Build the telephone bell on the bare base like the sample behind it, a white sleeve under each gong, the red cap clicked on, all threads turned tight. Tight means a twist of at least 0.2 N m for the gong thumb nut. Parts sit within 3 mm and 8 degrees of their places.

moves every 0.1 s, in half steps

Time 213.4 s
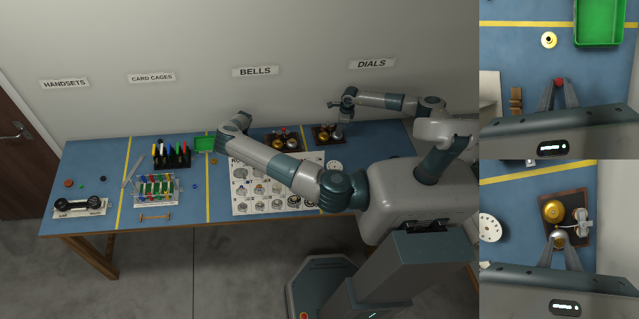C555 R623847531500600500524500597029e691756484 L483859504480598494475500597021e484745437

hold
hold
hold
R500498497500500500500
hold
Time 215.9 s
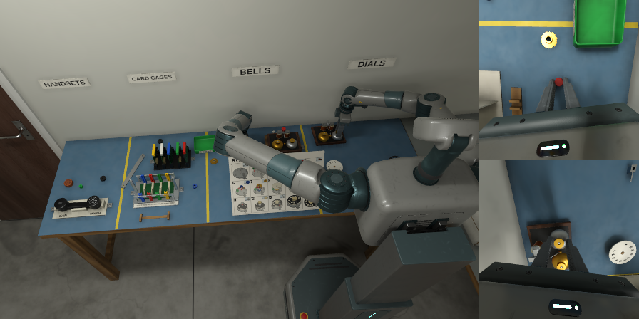C555 R623847531500600500498500400035e690753485 L483859504480598494475500597021e484745437

R500498497500354500500
R502498499500354500500
R502496499498356501500
R503496497498356501500
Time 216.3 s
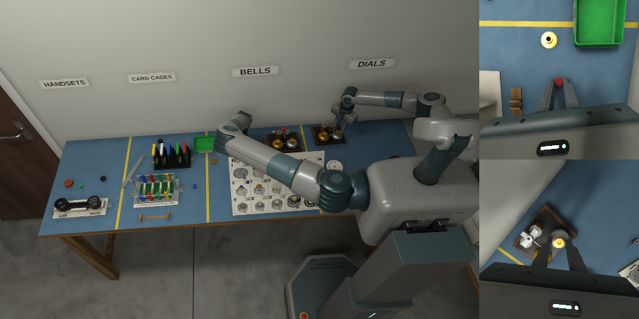C555 R623847531500600500572500431035e690752485 L483859504480598494475500597021e484745437

R503498497500356500500
R503498497500356500500
R503498497500354500500
R503498497500354500500
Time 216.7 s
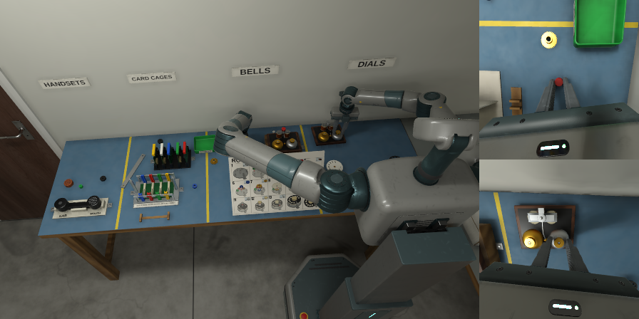C555 R623847531500600500600500507035e690752485 L483859504480598494475500597021e484745437

R503498497500354500500
R502498496500364500500
R500498497500402500500
R500498497500446500500
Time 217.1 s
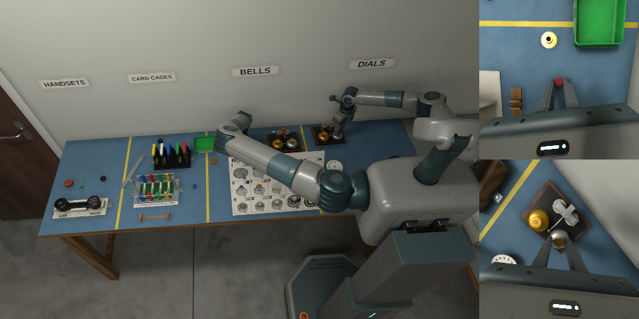C555 R623847531500600500572500569035e690751485 L483859504480598494475500597021e484745437

hold
hold
R503498497
R503498497500500500464
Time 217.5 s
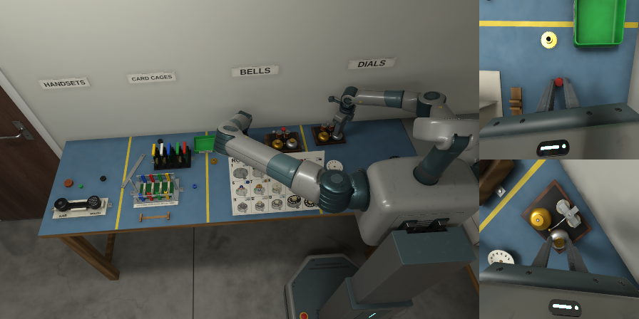C555 R623847531500600500569500573031e690751485 L483859504480598494475500597021e484745437

hold
hold
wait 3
R503498497500546500500
R503498497500592500500e490500500
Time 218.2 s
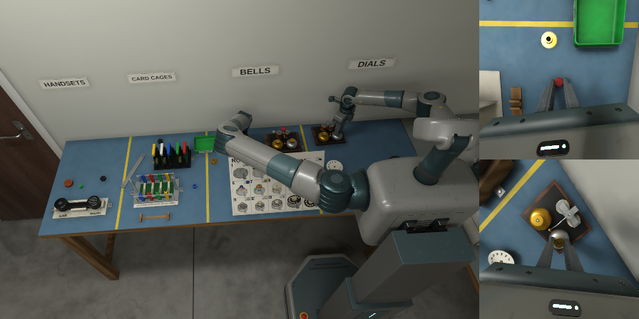C555 R623847531500600500572500569024e690751485 L483859504480598494475500597021e484745437

R503498497500628500500
R503498497500640500500
R503498497500644500500
R503498497500644500500
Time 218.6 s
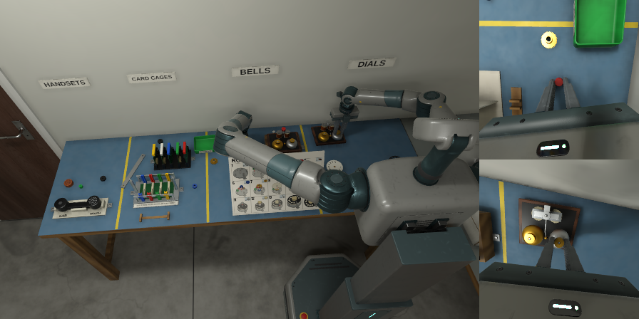C555 R623847531500600500599500512024e689751485 L483859504480598494475500597021e484745437

R503498497500644500500
R503498497502646499500
R503498497502646499500
R503498497502646499500
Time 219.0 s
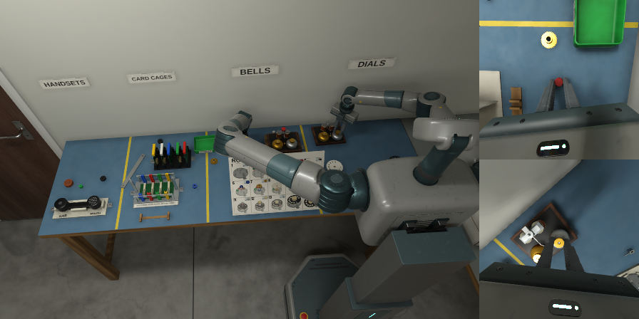C555 R623847531500600500568500427024e690752485 L483859504480598494475500597021e484745437

R503498497500644500500
R503498497500644500500
R503498497500644500500
R503498497502646499500
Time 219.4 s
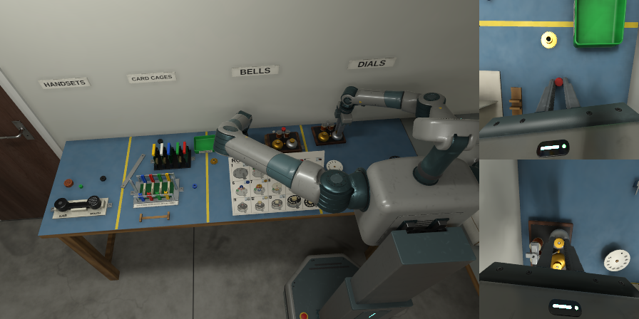C555 R623847531500600500493500400024e690753485 L483859504480598494475500597021e484745437

R503498497502646499500
R503498497502646499500
R503498497502644499500
R503498497502644499500e492502499
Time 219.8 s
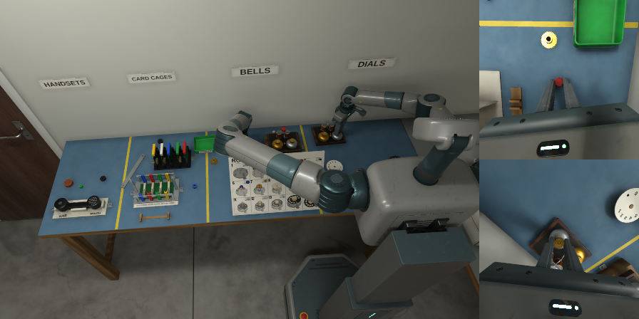C555 R623847531500600499422500438024e690754484 L483859504480598494475500597021e484745437

R503498497502644499500
R503498497502646499500
R503498497502646499500
R503498497502646499500
